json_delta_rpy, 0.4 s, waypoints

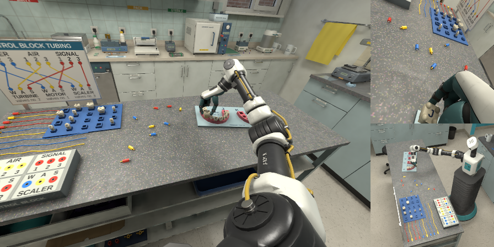R 416 -585 981, -10 14 -98, 79 61 0, 17, tips 16 23 124, 16 66 125, 6 45 62, -10 42 56, -22 41 51. Base. Head -46 35. Camera 98 -70 1385, 51 -58 -63, -71 -70 6

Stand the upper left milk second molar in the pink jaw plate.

{"arm": {"position": {"x": -10.1, "y": -11.4, "z": -1.5}, "rotation": {"roll": -0.1, "pitch": 0.2, "yaw": 2.2}, "grip": 0.02, "thumb": {"thumb_x": 3.0, "thumb_y": 17.0, "thumb_z": -4.0}, "index": {"index_x": 2.1, "index_y": -15.8, "index_z": -5.0}, "middle": {"middle_x": 0.0, "middle_y": -0.5, "middle_z": 0.3}, "ring": {"ring_x": 0.0, "ring_y": 1.0, "ring_z": 0.0}, "little": {"little_x": 0.7, "little_y": -0.6, "little_z": 0.4}}}
